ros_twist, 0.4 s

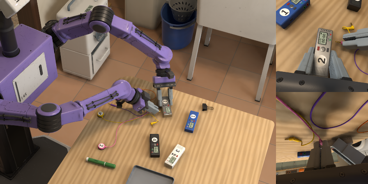R 585 241 31, 56 43 -71, -61 79 1, 6. L 604 309 20, 39 -51 -77, -79 -61 0, 37. Camera 1136 -936 1530, -32 60 -73, 87 49 2

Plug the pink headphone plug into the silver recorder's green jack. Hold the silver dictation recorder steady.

right_twist: {linear: {x: 0.003, y: 0.003, z: -0.004}, angular: {x: 0.00, y: 0.00, z: 0.00}}
right_gripper: {position: 0.000}
left_twist: {linear: {x: 0.000, y: 0.000, z: 0.000}, angular: {x: 0.00, y: 0.00, z: 0.00}}
left_gripper: {position: 0.000}
